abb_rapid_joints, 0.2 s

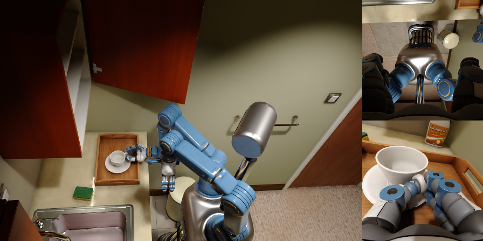R joints 30 46 -19 128 -30 -79 76, 465 -411 67, 95 -17 -27, -13 -98 16, 0, tips 0 -11 115, 16 11 121, -15 11 120. L joints -65 16 -20 87 -9 93 136, 308 -34 451, 0 0 -100, 0 -100 0, 115, tips 0 72 116, 15 -71 117, -15 -71 117. Torso joints 267. Camera 472 614 1532, -18 -65 -74, -98 14 13
T_ROB_R: MoveAbsJ [30.0,46.3,-18.8,128.2,-30.3,-79.3,75.9], vmax, fine, tool0;
T_ROB_R: g_MoveTo 0.0;
T_ROB_R: Set_thumb [0.0,-11.4,115.5];
T_ROB_R: Set_index [15.9,10.9,120.7];
T_ROB_R: Set_middle [-15.3,10.6,119.9];
T_ROB_L: MoveAbsJ [-65.1,15.6,-19.6,87.2,-8.7,92.5,136.2], vmax, fine, tool0;
T_ROB_L: g_MoveTo 114.6;
T_ROB_L: Set_thumb [0.0,72.0,115.6];
T_ROB_L: Set_index [15.2,-70.7,117.3];
T_ROB_L: Set_middle [-15.2,-70.7,117.3];
Set_torso [267.3];

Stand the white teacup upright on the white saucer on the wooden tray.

T_ROB_R: MoveAbsJ [30.3,47.0,-18.7,127.9,-30.3,-79.7,75.8], vmax, fine, tool0;
T_ROB_R: Set_thumb [0.0,-3.6,110.8];
T_ROB_R: Set_index [11.5,-2.2,113.4];
T_ROB_R: Set_middle [-13.2,1.6,115.1];
T_ROB_L: MoveAbsJ [-65.1,15.6,-19.6,87.2,-8.7,92.5,136.3], vmax, fine, tool0;
